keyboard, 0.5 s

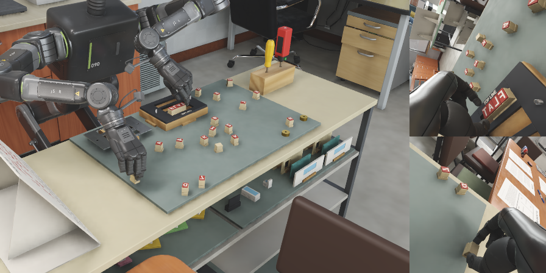R -153 749 1023, 0 100 0, 68 0 -73, 6, tips 15 31 124, 16 60 125, 7 44 73, -10 40 65, -21 39 58. L -42 714 1395, 28 92 27, -70 0 71, 14, tips 15 -27 124, 15 -67 125, 7 -45 65, -10 -42 58, -22 -41 52. Base. Camera 793, 2 52 85, 100 -4 0

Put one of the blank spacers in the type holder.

R> d19 r29 w57 k1 l1 x6 thumb 0 3 -1 index 0 -2 0 middle 0 0 -4 ring 0 0 -4 little 0 0 -3 L> d40 r11 w16 k2 e27 j4 middle -1 1 5 ring 0 1 4 little 0 1 4
